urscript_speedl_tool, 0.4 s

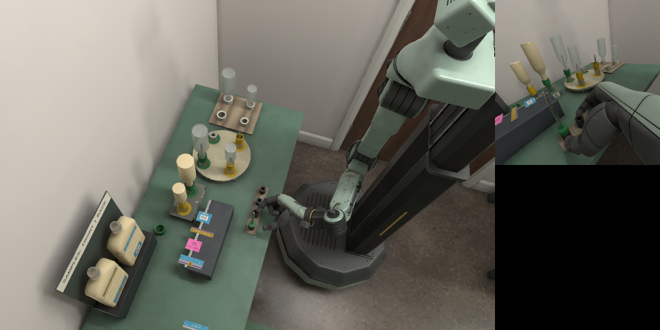R 121 1294 473, -73 64 -23, -30 0 95, 30, tips 20 22 149, 20 90 150, 8 53 90, -14 48 79. Base. Camera 1361, 4 88 47, 100 -5 0

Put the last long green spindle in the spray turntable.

speedl(in_tool([-0.002, -0.003, 0.002, 0.01, 0.00, -0.02]), a=5)
rq_move(188)
set_thumb([0.000, 0.000, 0.000])
set_index([0.000, 0.000, 0.000])
set_middle([0.000, 0.000, 0.000])
set_ring([0.000, 0.000, 0.000])
set_base([0.000, 0.000, 0.000])
